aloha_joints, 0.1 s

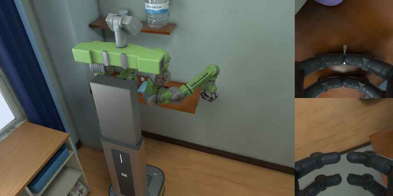R joints 45 -16 79 55 105 165 -10, 369 -486 1079, 0 0 -100, 34 94 0, 8, tips 18 -12 130, 18 12 130, -18 12 131, -18 -11 131. L joints 3 2 49 45 141 117 -95, 548 219 916, 1 -1 -100, 61 -80 1, 0, tips 18 8 130, 18 -7 130, -18 -7 129, -18 6 130. Torso joints 836. Base. Camera -962 -558 2093, 73 31 -61, 36 -93 -4
[0.052, 0.028, 0.858, 0.780, 2.465, 2.039, -1.653, 0.00, 0.018, 0.008, 0.130, 0.018, -0.007, 0.130, -0.018, -0.007, 0.129, -0.018, 0.006, 0.130, 0.786, -0.279, 1.387, 0.960, 1.829, 2.880, -0.182, 0.06, 0.018, -0.012, 0.130, 0.018, 0.012, 0.130, -0.018, 0.012, 0.131, -0.018, -0.011, 0.131, 0.836, 0.000, 0.000, 0.000]

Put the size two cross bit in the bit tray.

[0.052, 0.029, 0.856, 0.778, 2.466, 2.037, -1.653, 0.00, 0.018, 0.002, 0.127, 0.018, 0.001, 0.126, -0.018, 0.000, 0.126, -0.018, -0.002, 0.126, 0.786, -0.279, 1.387, 0.959, 1.828, 2.880, -0.182, 0.06, 0.018, -0.011, 0.130, 0.018, 0.012, 0.130, -0.018, 0.012, 0.131, -0.018, -0.012, 0.131, 0.836, 0.000, 0.000, 0.000]
